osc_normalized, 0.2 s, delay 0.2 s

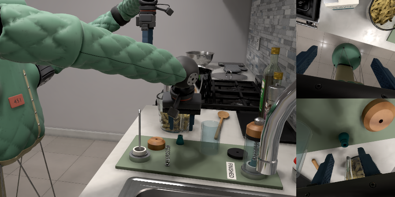R 776 -121 982, 0 42 -91, -100 0 0, 50. L 621 160 1205, 0 0 -100, 0 -100 0, 110. Camera 804 -964 1311, -15 95 -28, 99 16 1

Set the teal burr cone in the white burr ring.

[-0.001, -0.003, -0.067, 0.000, 0.000, 0.000, 0.43, 0.000, 0.000, 0.000, 0.000, 0.000, 0.000, -1.00]
